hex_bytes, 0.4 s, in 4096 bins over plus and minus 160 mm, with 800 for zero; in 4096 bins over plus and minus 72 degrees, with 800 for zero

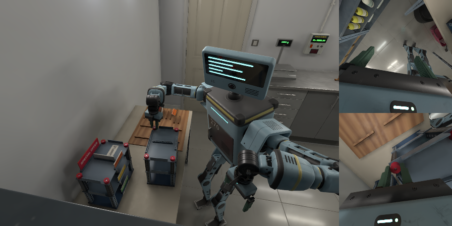R -105 769 929, 0 100 -1, 91 0 -42, 26. L 276 714 410, 0 100 0, -37 0 93, 110. Base. Camera 1032, 0 58 82, 100 0 0

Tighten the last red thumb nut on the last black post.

8027FF83280280090CFFF800800800800800800000800800800
